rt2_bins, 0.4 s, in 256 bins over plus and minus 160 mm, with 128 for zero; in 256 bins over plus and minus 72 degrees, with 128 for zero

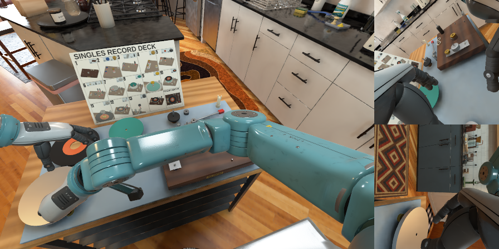R 357 203 151, 55 32 -77, -49 87 0, 20, tips 15 22 124, 15 71 125, 6 44 74. L 461 198 173, 1 0 -100, -41 91 0, 96, tips 15 10 123, 24 -103 125, 6 -104 126. Base. Head -18 49. Camera 143 -24 561, 63 -20 -75, -30 -95 0

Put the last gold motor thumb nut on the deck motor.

0 128 128 128 128 128 128 200 128 128 128 128 128 128 128 128 128 128 128 128 128 128 128 0 128 128 128 128 128 128 128 128 128 124 157 122 128 128
